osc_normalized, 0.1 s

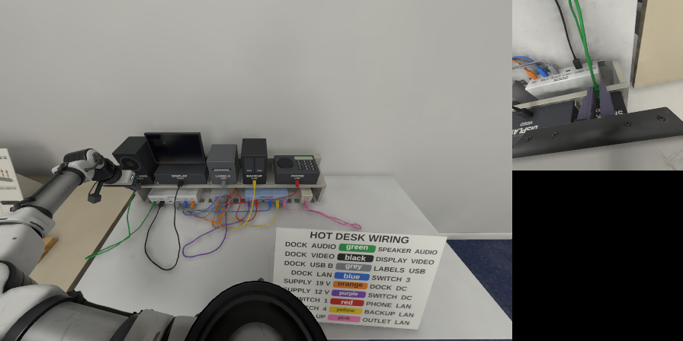R 710 486 152, 38 0 -93, 0 100 0, 9. Base. Head 0 43. Camera 253 0 672, 73 0 -68, 0 -100 0

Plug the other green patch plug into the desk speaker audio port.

[0.012, 0.000, 0.000, 0.000, 0.000, 0.000, 1.00, 0.000, 0.000, 0.000, 0.000, 0.000]
